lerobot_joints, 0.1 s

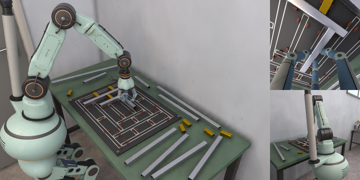R joints 28 16 114 8 41 -33, 366 -202 50, 0 0 -100, 100 0 0, 28, tips 0 -18 147, 20 14 147, -20 13 147. Torso joints 180. Base. Camera -239 -1112 844, 49 67 -56, 79 -61 -3
{"j1.pos": 28.0, "j2.pos": 16.2, "j3.pos": 113.5, "j4.pos": 7.8, "j5.pos": 40.8, "j6.pos": -33.2, "grip.pos": 20, "thumb_x.pos": 0.0, "thumb_y.pos": -18.0, "thumb_z.pos": 147.1, "index_x.pos": 19.5, "index_y.pos": 13.7, "index_z.pos": 147.0, "middle_x.pos": -20.2, "middle_y.pos": 13.0, "middle_z.pos": 146.7, "t1.pos": 180.4, "forward.pos": 0.0, "left.pos": 0.0, "turn_left.pos": 0.0}

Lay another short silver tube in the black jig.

{"j1.pos": 27.9, "j2.pos": 16.2, "j3.pos": 113.5, "j4.pos": 7.3, "j5.pos": 40.7, "j6.pos": -32.7, "grip.pos": 9, "thumb_x.pos": 0.0, "thumb_y.pos": -7.6, "thumb_z.pos": 141.8, "index_x.pos": 17.1, "index_y.pos": 6.6, "index_z.pos": 145.2, "middle_x.pos": -17.5, "middle_y.pos": 5.7, "middle_z.pos": 144.9, "t1.pos": 180.4, "forward.pos": -0.2, "left.pos": 0.0, "turn_left.pos": 0.0}
